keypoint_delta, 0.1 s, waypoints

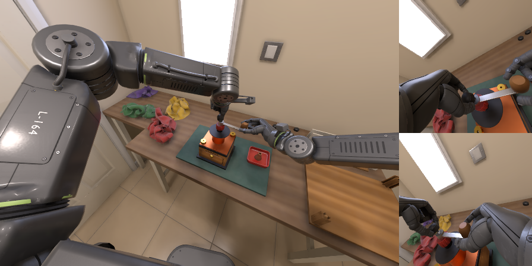R 169 347 387, -85 36 38, 41 0 91, 18, tips 13 18 104, 13 61 105, 5 36 62, -8 34 56, -18 33 50. L 86 330 425, 0 100 0, -7 0 -100, 11, tips 13 -23 104, 12 -56 105, 6 -38 53, -8 -36 47, -18 -35 43. Base. Camera 576, 0 70 71, 100 0 0

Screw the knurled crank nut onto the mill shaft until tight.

R500500501498500495501500503t500500500i500500500m501501499r500500499l500500500 L502500500501500511499500489t501487496i502513496m500501501r500500500l500500500 B500500500
